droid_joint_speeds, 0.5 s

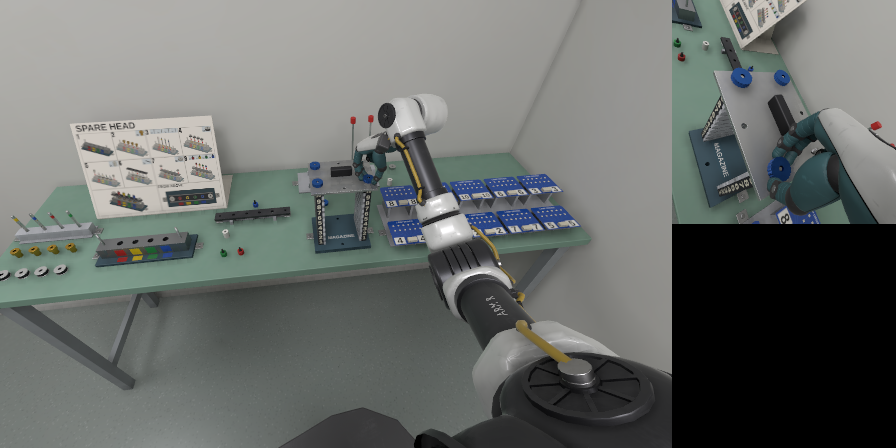R joints 42 32 80 43 -89 -21, 584 -412 241, 0 0 -100, 94 34 0, 19, tips 15 29 124, 24 63 125, 7 64 124, -10 40 63, -21 39 57. Torso joints 413. Base. Head -28 45. Camera 68 -43 713, 62 -33 -71, -47 -88 0

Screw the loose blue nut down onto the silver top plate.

[-0.12, -0.17, 0.20, -0.67, 0.03, 0.83, 0.95, 0.000, 0.000, 0.001, 0.000, -0.002, -0.001, 0.000, 0.000, 0.000, 0.000, 0.000, -0.009, 0.000, 0.002, -0.008, 0.000, 0.000, 0.000, 0.000, 0.00, 0.00]
